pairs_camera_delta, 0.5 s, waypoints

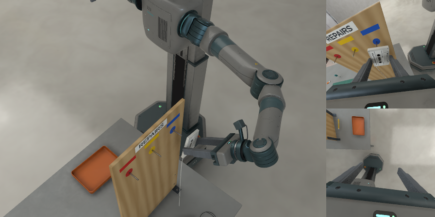R -336 -494 1334, -1 64 77, -68 -57 46, 128. L 103 130 1095, -73 1 68, 62 -41 67, 63. Base. Camera 1423, 1 -64 -77

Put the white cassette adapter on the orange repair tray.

R: position x=+0 y=+0 z=+0 | L: position x=+47 y=-27 z=+18 rotation rx=-1.7 ry=+2.5 rz=-3.6 grip=-10 | base forward=+0 left=+0 turn_left=+0.0
